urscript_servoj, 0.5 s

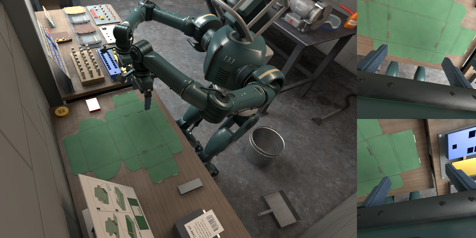R joints 95 52 -87 102 -86 96 -128, 461 -241 929, 1 -1 -100, -1 -100 1, 110. L joints 104 12 -87 78 -78 99 -113, 481 9 1006, 0 0 -100, 0 -100 0, 110. Torso joints 311. Base. Camera 727 595 1647, -39 -51 -77, -87 48 13
servoj([1.6532, 0.8993, -1.5186, 1.7876, -1.5043, 1.6762, -2.2412]) # right
rq_move(0) # right
servoj([1.8176, 0.2090, -1.5115, 1.3558, -1.3565, 1.7277, -1.9691]) # left
rq_move(0) # left
set_torso([0.311])
set_base([0.000, 0.000, 0.0000])

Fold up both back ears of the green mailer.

servoj([1.6380, 0.8461, -1.5271, 1.7133, -1.5225, 1.6593, -2.2639]) # right
rq_move(66) # right
servoj([1.7803, 0.2836, -1.5310, 1.3816, -1.3909, 1.7035, -2.0263]) # left
rq_move(65) # left
set_base([0.000, 0.000, 0.0001])
